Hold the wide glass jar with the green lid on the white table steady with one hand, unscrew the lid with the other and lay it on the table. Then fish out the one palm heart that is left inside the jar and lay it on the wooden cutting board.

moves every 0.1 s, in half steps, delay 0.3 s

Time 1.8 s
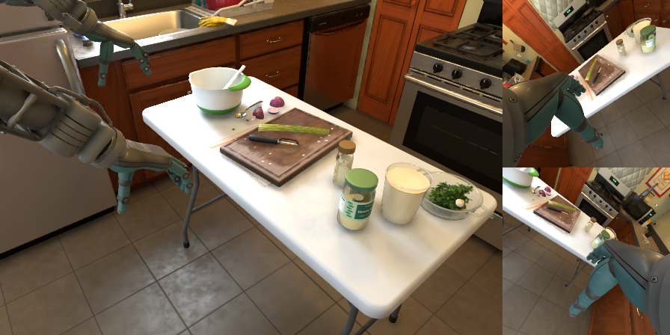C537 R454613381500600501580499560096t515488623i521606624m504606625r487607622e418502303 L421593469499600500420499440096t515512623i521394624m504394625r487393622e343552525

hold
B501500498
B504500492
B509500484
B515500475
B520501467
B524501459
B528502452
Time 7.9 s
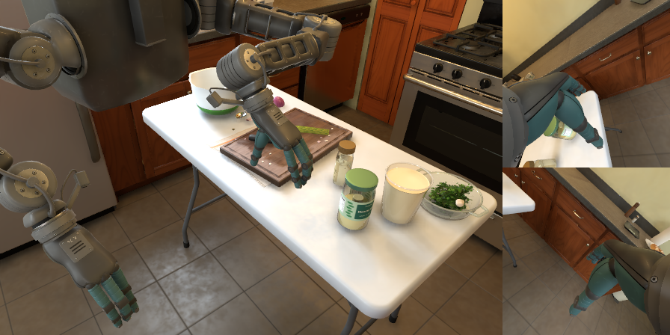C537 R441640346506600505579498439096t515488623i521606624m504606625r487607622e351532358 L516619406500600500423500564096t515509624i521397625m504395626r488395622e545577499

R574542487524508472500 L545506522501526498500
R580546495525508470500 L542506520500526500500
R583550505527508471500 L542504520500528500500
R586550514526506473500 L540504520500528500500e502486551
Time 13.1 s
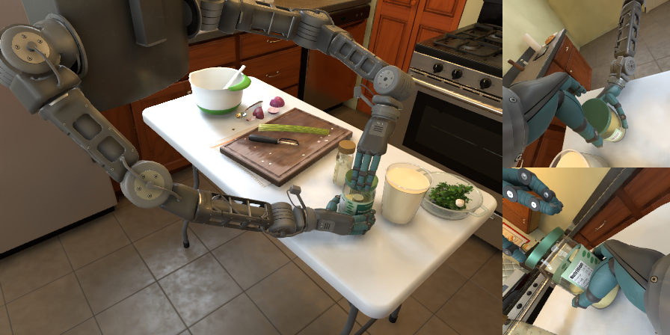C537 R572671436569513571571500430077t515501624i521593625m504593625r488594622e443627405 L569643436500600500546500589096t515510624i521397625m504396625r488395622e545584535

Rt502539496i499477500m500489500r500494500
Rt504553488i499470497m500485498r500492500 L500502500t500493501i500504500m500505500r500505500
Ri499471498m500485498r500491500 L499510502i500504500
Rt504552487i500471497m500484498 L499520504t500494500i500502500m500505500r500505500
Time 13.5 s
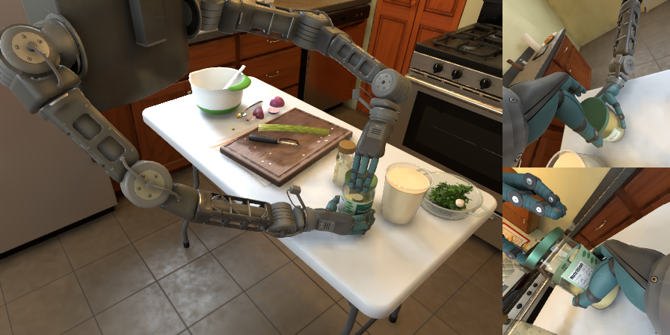C537 R572671436569513571571500430074t515503624i521591626m504592625r487593621e443627405 L569644436500600500546500589096t515510624i521397625m504396625r488395622e545584535

Rr501491501 L499520502t500496500m500505500r500505500
L500512500t500496500i500496498m500505500r500505500
Lt500495500m500505500r500505500
L500502500t499500500i500491498m500505500r500505500
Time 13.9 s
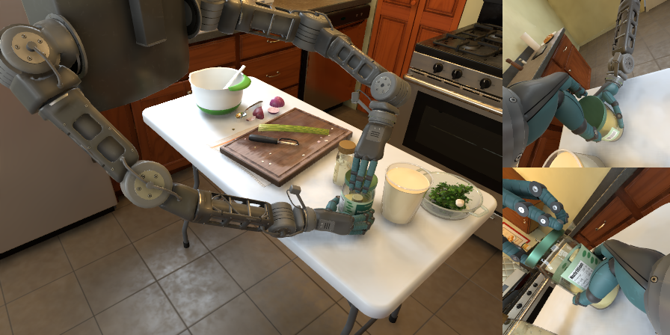C537 R572671436569513571571500430072t516504624i521590625m504591625r487593621e443627405 L569647437500600500546500589083t515502624i521405627m504403625r488402622e545585535

Lt500501500m500505500r500505500
Lt500490501i500498500m500502500r500499500
Lt501468499i500512503m500506500r500498500
Lt503451492i499524503m500512499
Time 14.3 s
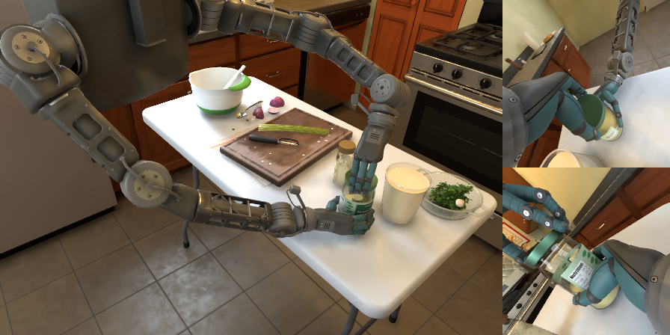C537 R572671436569513571571500430072t516504624i521590625m504591625r488593622e443627405 L569648436500600500546500589083t515502624i521400626m504408625r488409622e545585535

Lt503450489i499525502m500519498
Lm501520498
hold
Lt503451488
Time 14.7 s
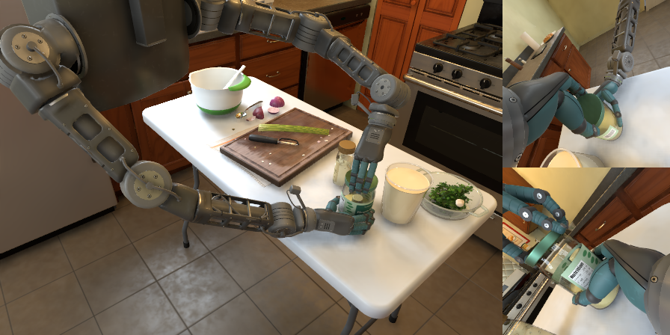C537 R572671435570513571571500430072t516504624i521591625m504591625r488593622e443627405 L569648437500600500546500589075t516495625i521405627m503406625r488407622e545585535

Rt502552487r500492500
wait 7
Rt501552487r501491500 L500502500500490500500e502490507
L500502500500476500500
L501502498501456498500
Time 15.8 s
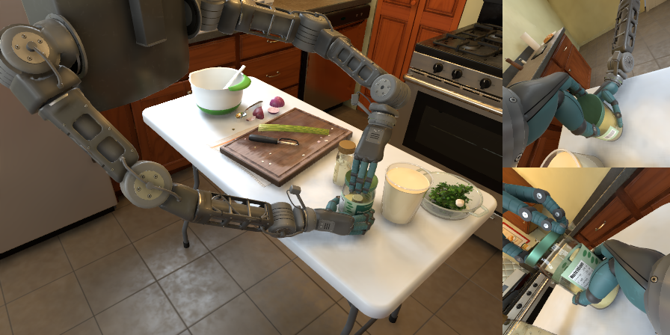C537 R572671436570513571571500430072t516504624i521591625m504591625r487593621e443627405 L569648436500600500546501589074t516496625i521406627m503407626r488407622e545585535

L499502497501438498500
L501502498500428500500t512450489i497521501
L504502499500424500500t518450489m498520497r500501500
Rt499551488i500469498m501484498 L507504498500422500500t519450489i495517500r500509501
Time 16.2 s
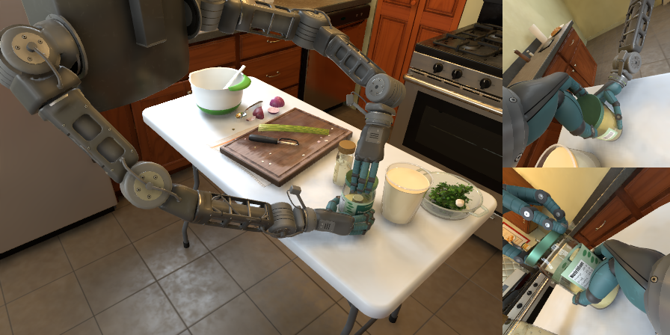C537 R572671435569513571572501431072t516504624i521591625m504591625r488593621e443627404 L568648436500600500527500596074t506495624i523407628m506406626r488407622e544583541

L507506498502420501500t522450489
L508504501502420501500t524449488m496520497
L508504501501414498500
L504504501501410498500t503449487i497518500m500516498r501494499
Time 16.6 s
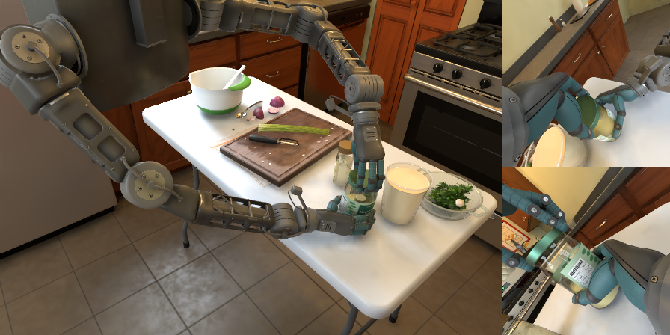C537 R572671436567513573573502432072t516505624i521592625m504592625r487593621e443626404 L568647435499600499478501598072t506495624i524411628m507407625r487407622e543581545

L504502499500404500500t496451488
L504502499502396501500t493452489r500496499
L504502501502390501500t493452488m503516498r500507500
L504502501500388500500e503532410
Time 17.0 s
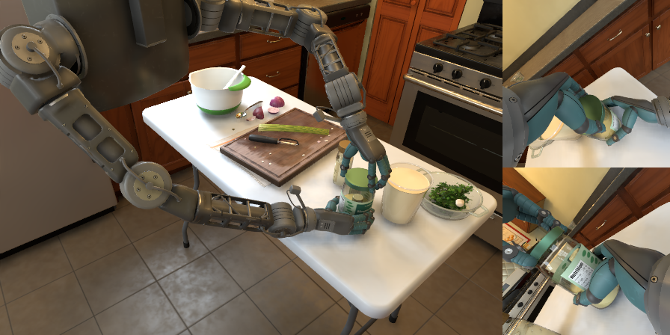C537 R572671436569513571572500430072t515504624i522591625m504592625r488593621e443627405 L569648435500600499427500568070t527494625i520408628m502409625r488409622e543585541

Rt505556484i499466495m500480497r500491501 L505502504500390500500t494452488m503517498r500499500
L503502503502390501500
L501502503501390503500t493452488i500519501m503518498r500497500e487530403
L499504504501392503500r500502500e494498407
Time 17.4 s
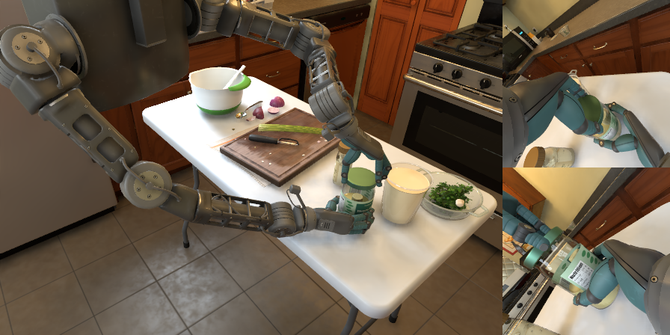C537 R572671436569513571572500430072t514504624i522590625m504591625r488593621e443627406 L570647435500600499400500498071t523494625i520408628m502408625r487410622e544592524

L498504506503408503500r500505500e505462424
L498502506504448501500
L497502503502482501500t497452488r500502500
Lr501499500
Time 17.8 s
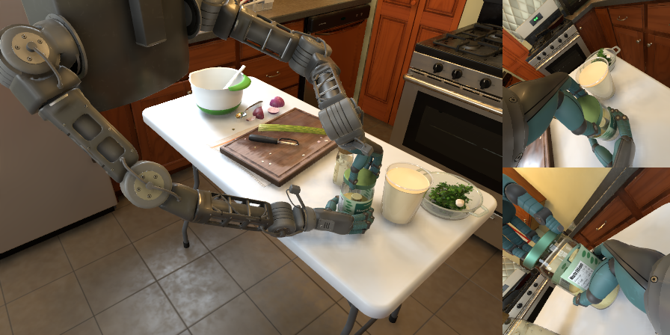C537 R572671436569513571571500430072t514503624i522589625m505590625r488593621e442627406 L571647435501600499430500428072t518494625i522408628m504407626r487408621e543592505

hold
L497500503r501504500e503490503
L497490503r500507500e508480503
L497478503r500505501e509472503
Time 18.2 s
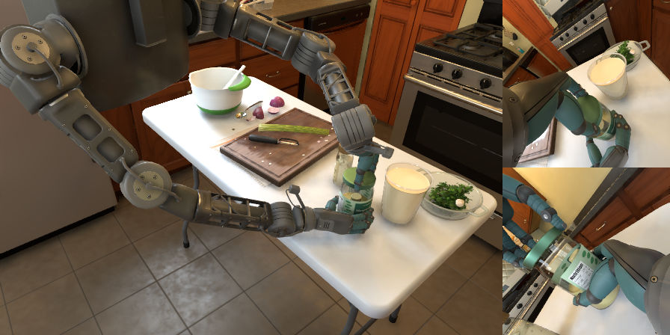C537 R572671436570513571571499430072t514503624i522589625m505590625r488593622e442627406 L571647435501600500442500419072t517494625i522408628m504407626r488407621e543591503

L497466501r500501501e511466504
L497466501e510466501
L500478500m502521497r501507500e506478500
hold
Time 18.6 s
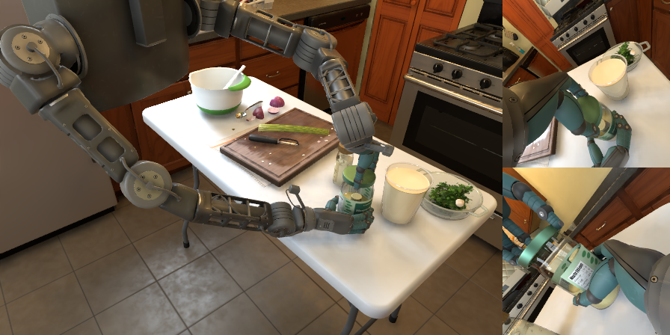C537 R572671436570513571571499430072t515503624i522590625m504591625r488593622e443627406 L571644436501600500442501419072t515494625i522409628m504406626r487407622e544586504

Lt504452489i497518501
hold
Lt505451489i497517501m501520497r500508500
L491500508500506500500
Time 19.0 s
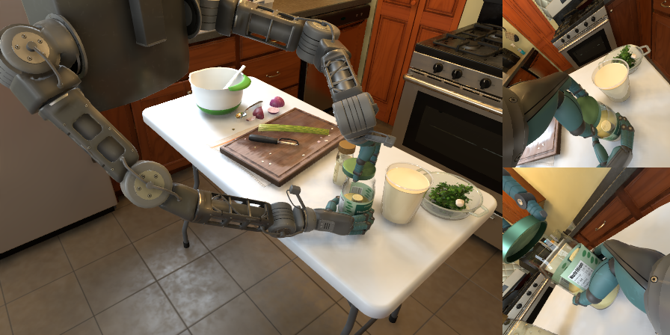C537 R572671436570513571571500430072t516503624i522590625m504591625r488593622e443627405 L571640436500600500442500419072t512494624i522409628m505406626r488407622e545583504

L466496526500518500500t506451489r500506500e510486539
L442496548500534500500r501503500e517464569
L426494563500550500500r501501500e515462587
L419496570502562501500e507472597
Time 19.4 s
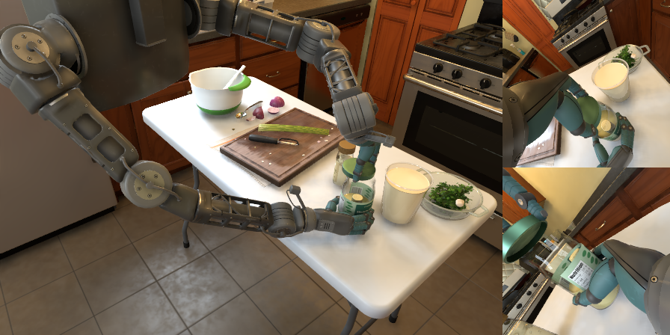C537 R572671436569513571571500430072t516503624i521590625m504591625r488593622e443627405 L569640437500600500439500421072t513495625i521409628m504407626r487408621e546582507

L420504568502568501500r500503501e499480597
L427520560500568500500
L438550551499566502500r500506500
L451578538501562503500
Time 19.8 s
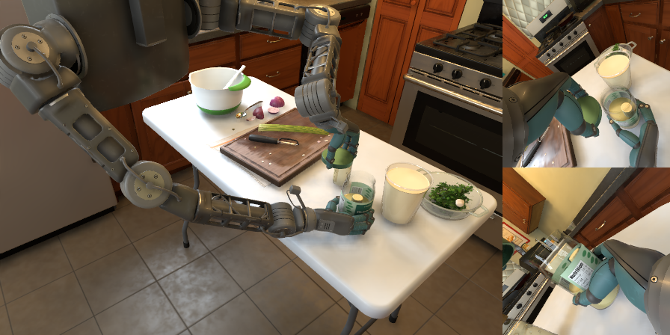C537 R572671436569513571571500430072t516504624i521590625m504591625r488593622e443627405 L554639450501600500414501449072t515495625i521409628m504407626r487407621e548575527

L471602522502552501500
L489616509500538500500r501500500e489532513
L497620501e496536488
L501610498e496542473
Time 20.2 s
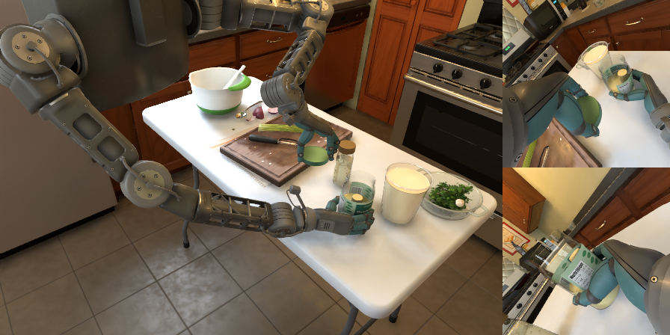C537 R572671436569513571571500430072t516504624i521590625m504591625r488593622e443627405 L542651459500600500400500493072t515495625i521409628m504407626r487408621e545579541

L501588498r500505501e496540475
L500564500500500500500e496530482
L502544501e496520488
L503528499t504451488r501506500e497512490
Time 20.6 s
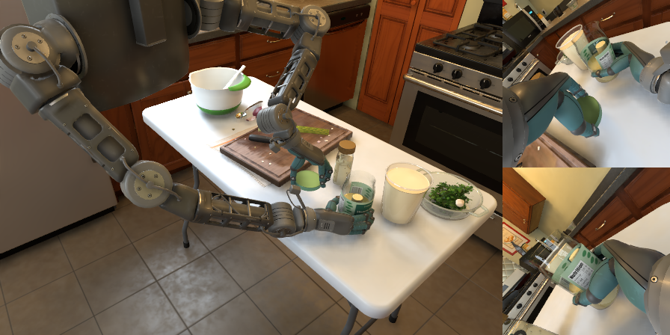C537 R572671436569513571571500430072t516504624i521590625m504591625r488593622e443627405 L541675460500600500400500505072t515495625i521409628m504407625r487407621e544587537

hold
hold
Lt502457492i498514501m502516499r500501500
Lt500481499i499506501m501507500
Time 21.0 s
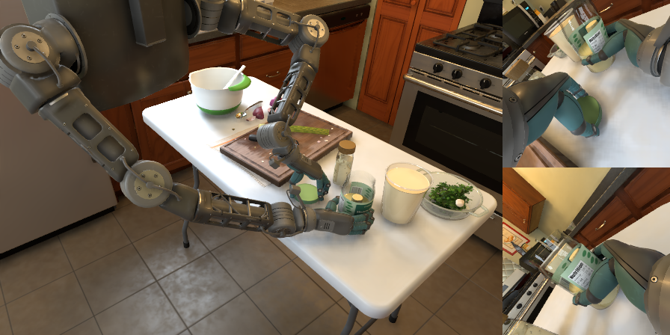C537 R572671436569513571571500430072t516504624i521590625m504591625r488593622e443626406 L541683460500600500400500505072t516495625i520409628m504407625r487409622e543589535

Lt500501500i500499500m500499500r500499500
Lt500503500i500498500m500497500r500497500
Lt500504500m500495500r500495500
Lt500516498i500493498m500488500r500491500
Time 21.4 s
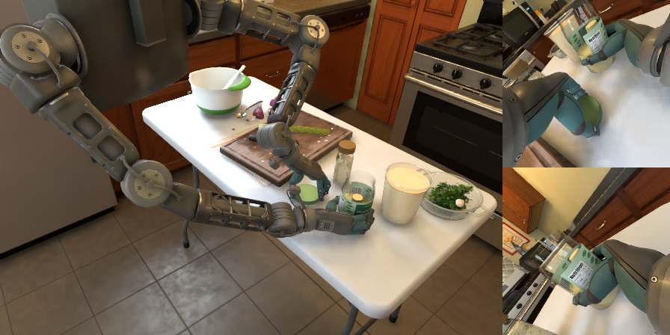C537 R572671436569513571571500430072t516504624i521590625m504591625r488593622e443626406 L541683460501600500400500505073t516496625i520409628m503407625r487408622e543589535

Li501488497m501487500r500494500
L499504502t499507499i501484496m501489500
Lt499497501i501484495
Lt499495502i501493498
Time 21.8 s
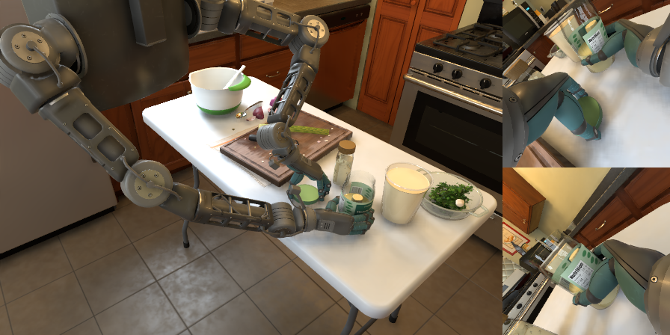C537 R572671436569513571571500430072t516504624i521590625m504591625r488593622e443626406 L541683460500600500400500505091t516508624i520407628m503399625r487400622e543589535

Lt500499501i500502501m500500499
Lt500497500i500507502m500506500
Li500507502
Lm500507501
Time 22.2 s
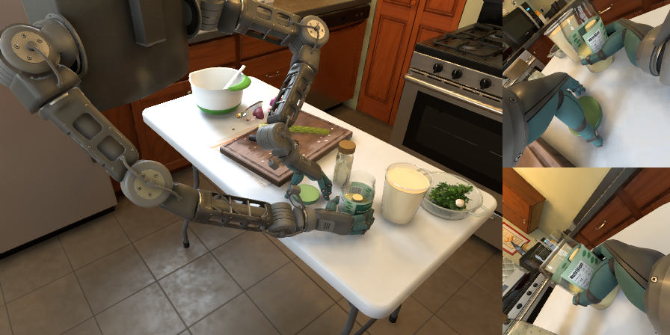C537 R572671436569513571571500430072t516504624i521590625m504591625r488593622e443626405 L541683460501600500400501506096t515509624i521392623m504392625r487399622e543590535

L498488499t500483503i500510502m500506501
L498468499t501468504i499518503m500511502
L500438500t501468501i499518502m500509501
L502414501t501484499i499510500m500505500r500505500e506460525
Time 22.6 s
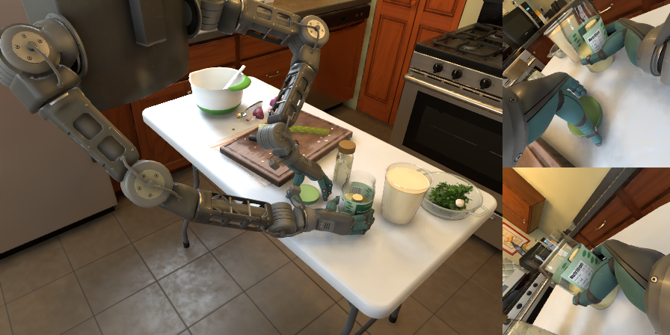C537 R572671436569513571571500430072t516504624i521590625m504591625r488593622e443627405 L541683460500600500400500506094t515507624i521400626m504396625r487399622e543589536

L502396501500498500500t499525497i500486497m500496499r501500500e507452523
L500386500500492500500r500498500e506454521
L503384499500476500500e507462504
L504386493500456500500t500508498e512470477
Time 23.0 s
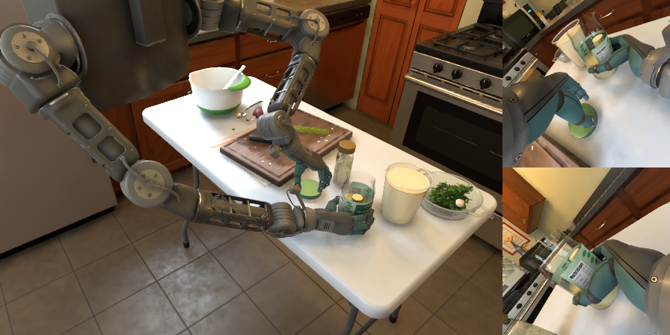C537 R572671436569513571571500430072t516504624i521590625m504591625r488593622e443627405 L541669460500600500400500505050t516476627i520417628m504406626r487402622e544582540

L518400477500442500500e517478444
L530420462500436500500e518480422
L540446446501434498500e518468398
L545468437501434498500e513458393
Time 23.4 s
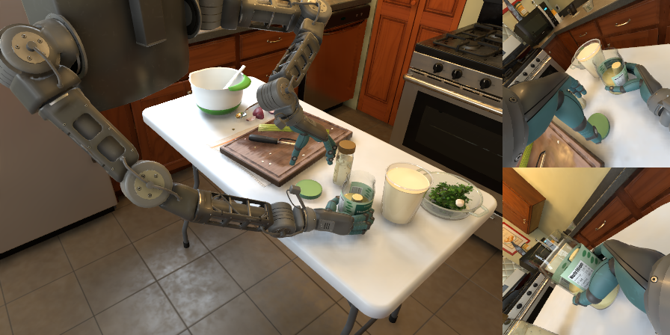C537 R572671436569513571571500430072t516504624i521590625m504591625r488593622e443627405 L542645459500600499401500483091t515506625i521400625m504400625r487399622e546575537

L551484431501434496500e504454383
L554494429501434496500e496454387
L559498427501436496500e483462382
L562500424501438496500e473470381
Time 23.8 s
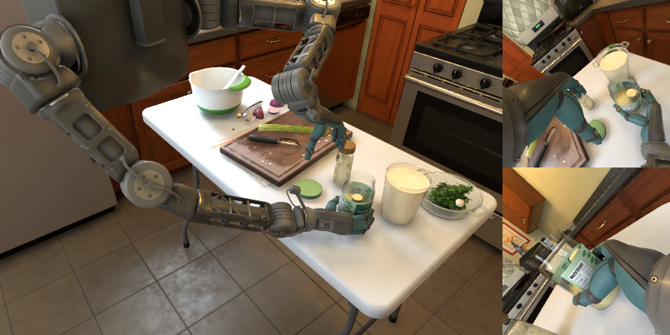C537 R572671436570513571571500430072t516504624i521590625m504591625r488593622e443627406 L551635448502600500420501440091t515507624i521400625m504400625r487399622e549568515

L559500425501446498500e464476382
L553500431501458498500e458486393
L537498453501474498500e466492427
L517498480499490497500
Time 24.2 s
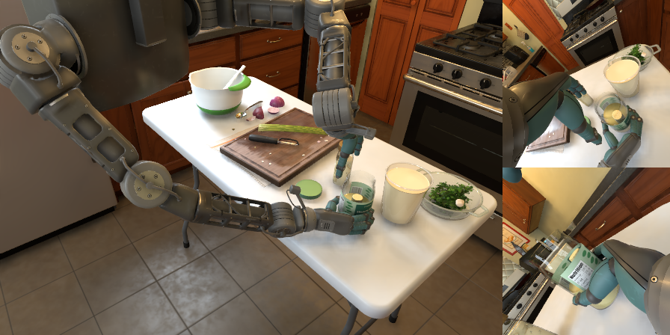C537 R572671436570513571571500430072t516504624i521590625m504591625r488593622e443627405 L563635432504600503456504411091t515507624i521400625m504400625r487399622e544561490

hold
hold
L505524504498500499500t500497500i500503500m500503500r500502500
L506548506497498501500t500495500i500506500m500505500r500504500
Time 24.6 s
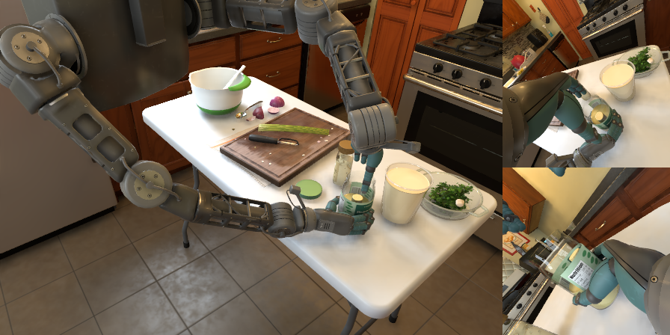C537 R572671436569513571571500430072t516504624i521590625m504591625r488593622e443627405 L569635424504600504470505405091t515507624i521400625m504400625r487399622e539560481

L506564508497498501500t500495500i500506500m500505500r500504500
L504562506t500495500m500505500r500504500
L503560503t500493501i500504501m500503500r500505500
L501554503t500499500i500501500m499500500
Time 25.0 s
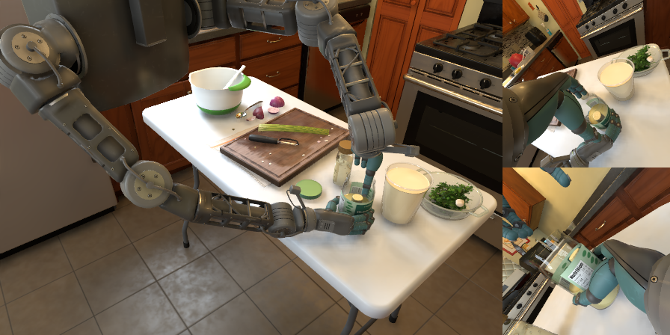C537 R572671436569513571571500430072t516504624i521590625m504591625r488593622e443627405 L570641425503600503471504404083t515502624i521405625m504404625r487402622e539564481

L501546503m499500500
L501536503t500502499e494516492
L501532503m500501500e495514496
L501530504e496514499
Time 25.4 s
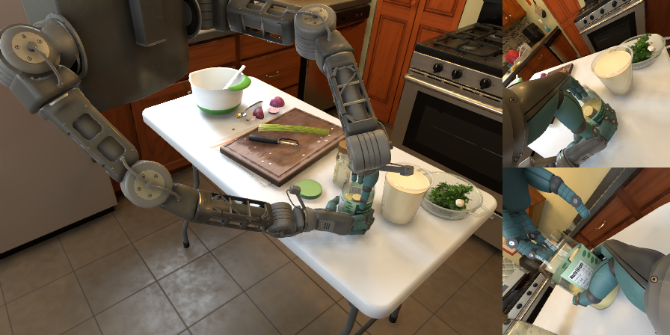C537 R572671436569513571571500430072t516504624i521590625m504591625r488593622e443627405 L570653426504600502471503404075t515498625i521409625m504407625r487407622e538571480

L501532504e495516496
L501528503
L499520502
hold
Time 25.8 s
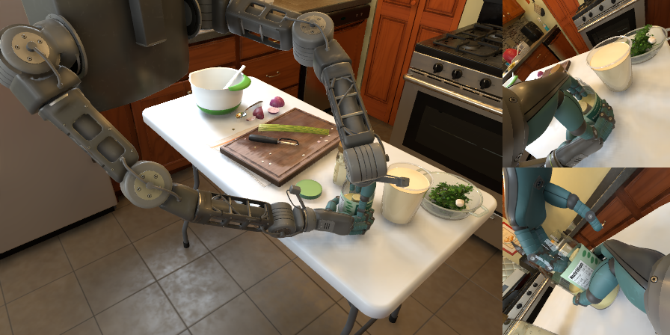C537 R572671436569513571571500430072t515504624i521590625m504591625r488593622e443627405 L570660427504600502471503404076t515499624i521408625m504408625r488408622e537574478

L502500501r500499499
hold
hold
hold
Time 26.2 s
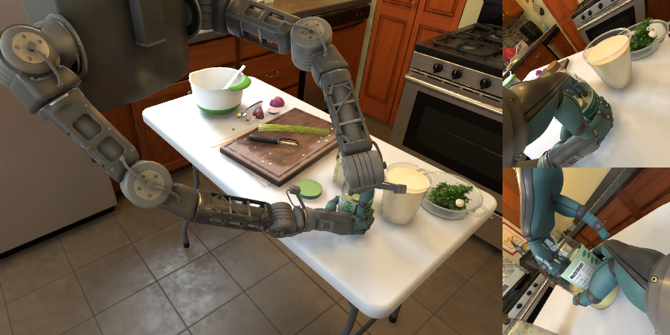C537 R572671436569513571571500430072t515503624i521590625m504591625r488593622e443627405 L570664427504600502471503404076t515499624i521408625m504408625r488408622e537576478

Lt501497500i501512500m500510500r499511500
Li502509501
Li502505501m500509500
Li501505501m500507500r500503500
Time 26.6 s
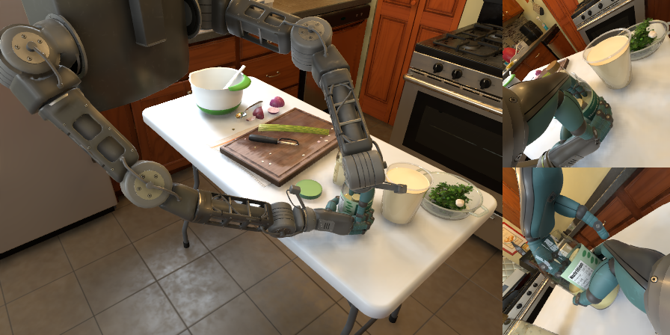C537 R572671436570513571571500430072t515503624i521590625m504591625r488593622e443627405 L570663427504600502471503404076t515499624i521409625m504408625r488408621e537576478

Li500505501
Li500506501
Li500507500
Li499508500
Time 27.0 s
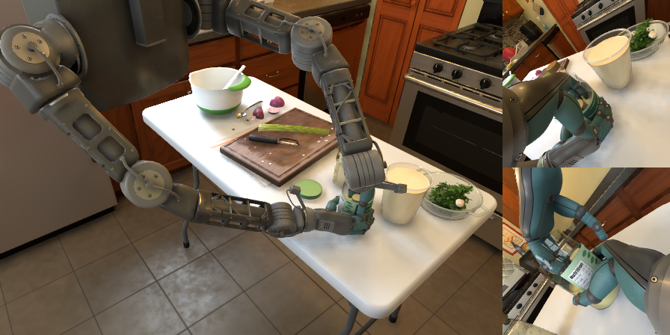C537 R572671436570513571571500430072t515504624i521590625m504591625r488593622e443627405 L570663427504600502471503404061t516496624i523419626m504421625r487419621e537576478

Li499508500
Li499507500
Li500508499
Li500509498
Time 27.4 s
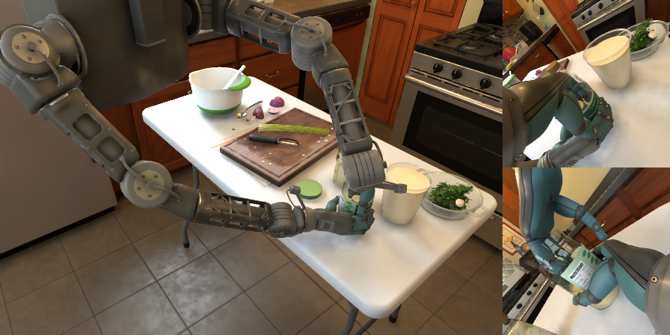C537 R572671436569513571571500430072t515504624i521590625m504591625r488593622e443627405 L570663427504600502471503404056t516496624i522428627m504422625r487419621e537576478

Li499508498
Li499505499
Lr500508501
Lr498505502
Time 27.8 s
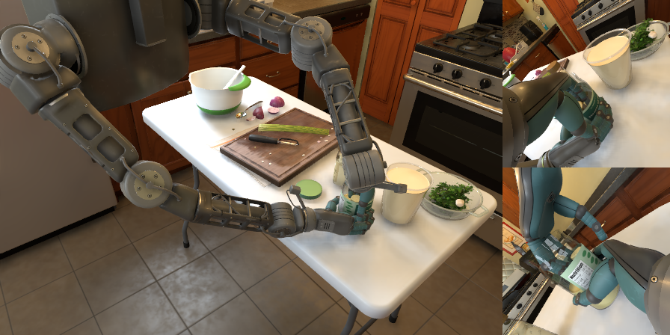C537 R572671436569513571571500430072t515504624i521590625m504591625r488593622e443627405 L570663427504600502471503404051t516496624i522439626m504422625r487419621e537576478

Lr498505502
Lr499506501
Lr500507500
Lr501508500
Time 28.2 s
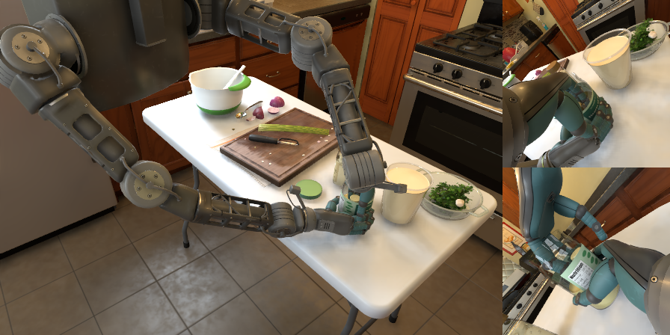C537 R572671436569513571571500430072t515504624i521590625m504591625r488593622e443627405 L570663427504600502471503404049t516496624i521442625m504422625r486424623e537576478

Lr501508499
Lr501508499
Lr501509499
Lr502509498
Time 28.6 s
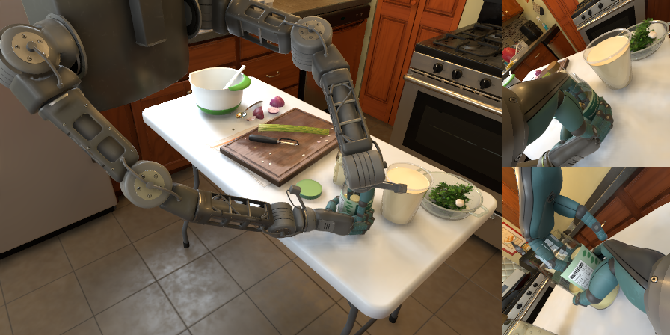C537 R572671436570513571571500430072t515504624i521590625m504591625r488593622e443627405 L570663427504600502471503404049t516496624i521442625m504422625r486431624e537576478

Lr502509498
hold
hold
hold
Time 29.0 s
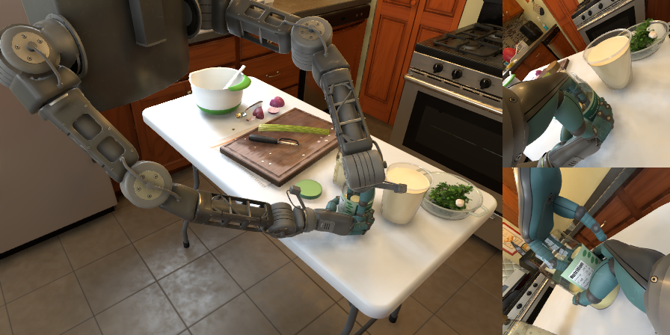C537 R572671435569513571571500430072t516504624i521590625m504591625r488593622e443627405 L570663427504600502471503404049t516496624i521442625m504422625r486436624e537576478

L502496507503500499500
L505494516507498498500
L505488516514498496500
L504484512519500494500
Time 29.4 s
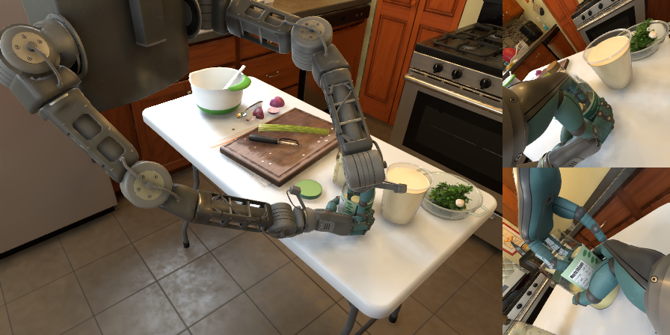C537 R572671435569513571571500430072t516504624i521590625m504591625r488593622e443627405 L570663428504600503471504404049t516496624i521442625m504422625r486438623e537576479

L502482507523500493500m500498500
L504482506524500491500m501496500
L502478505522500493500m501494500
L502472505516500495500m501494500
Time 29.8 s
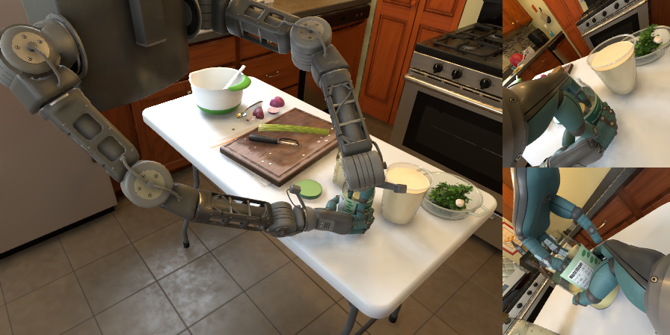C537 R572671436569513571572500430072t516504624i521590625m504591625r488593622e443627406 L571661431507599513471514405048t516496624i521442625m504424625r487443622e535576475

L501462504510500497500m500495500
L501450503503500499500m499497500
L503430503496500501500m498499501e525444527
L501420503490500503500m497501501e528432535
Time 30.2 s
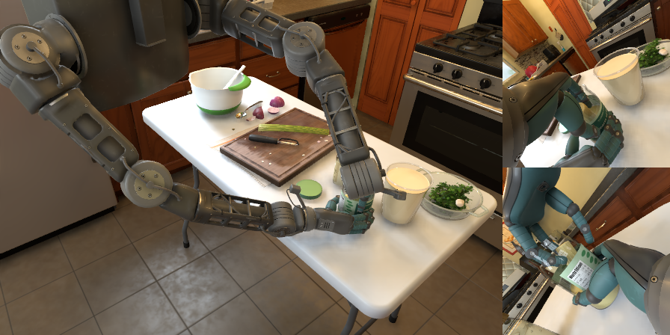C537 R572671436569513571571500430072t516504624i521590625m504591625r488593622e443627406 L572655432511596527473529408050t516496624i521441625m505421625r487443622e532576471

L502442501492500504500m499503500
Lm501503499
hold
hold
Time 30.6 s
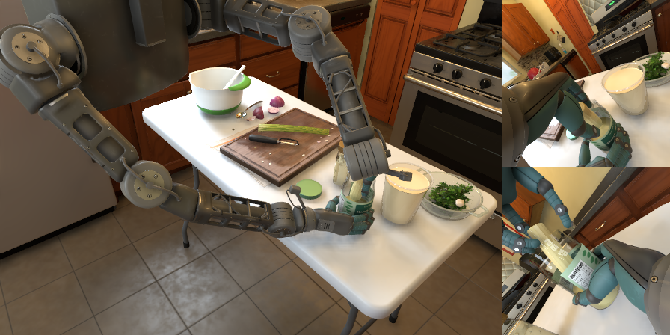C537 R572671436569513571571500430072t516504624i521590625m504591625r488593622e443627405 L572641432511597523472525407050t516496624i521441625m502420626r487443622e537565477

L500500500
Lt501486500m500507500
Lt501482501m500506501
Lt501484501m500506501
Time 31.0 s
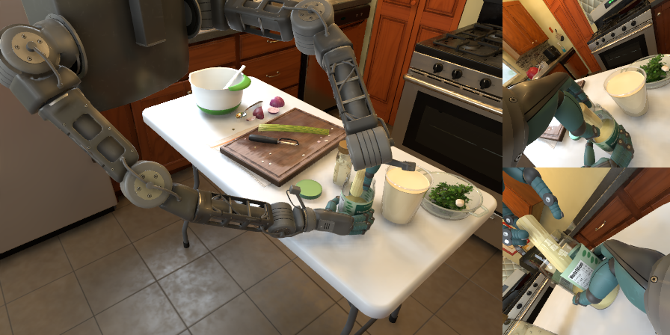C537 R572671436569513571571500430072t516504624i521590625m504591625r488593622e443627405 L572641432510597523472525407049t516496624i521441625m504422625r487443622e537565477

Lt501486500m500507500
Lt502486500m500508500
hold
Lt501495500
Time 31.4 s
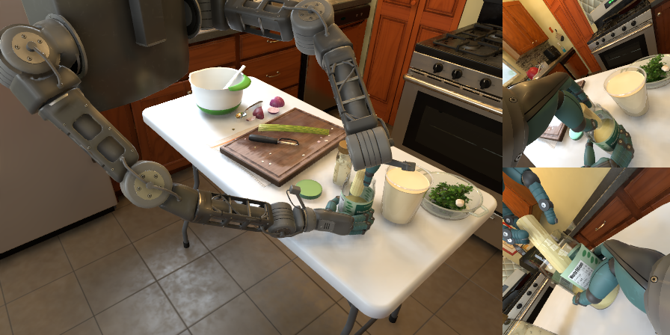C537 R572671436569513571571500430072t516504624i521590625m504591625r488593622e443627405 L572641432510597523472525407028t517478625i521442625m504429626r487443622e537565477

hold
hold
hold
hold
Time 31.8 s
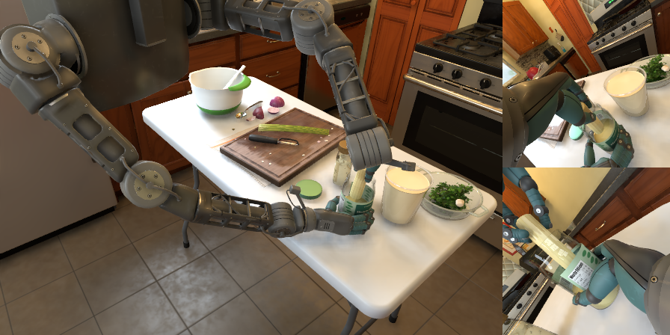C537 R572671436569513571571500430072t516504624i521590625m504591625r488593622e443627405 L572641432510597523472525407016t519469625i521442625m504433627r487444621e537565477

Rt503551489i499470497m500483498r500495500 L501472503498510499500
Rt501527500i499488503m500496501r500502501 L502446505496522501500
Rt499495502i500509502m500510501r500510501 L504432506495542502500
Rt500485499i500514499m500515500r500509500 L501434504497558503500
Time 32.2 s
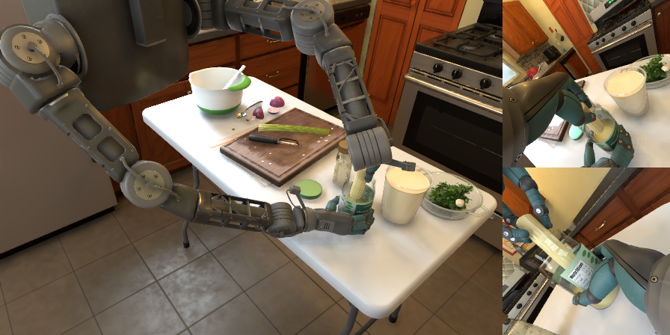C537 R572671436569513571571500430072t516504624i521590625m504591625r488593622e443627405 L572640432510597523472525407016t519469625i521442625m504433627r487444621e538563478

Rt501483497i500511497m500515499r500510499 L496438507497566501500e519428570
Rt501488496i500507498m500507499 L490446511496566501500e514430577
Rt500496499i500503499 L480460523493566502500e513440591
Rt500501500i499500500m500499500 L470472532491566501500e513454606
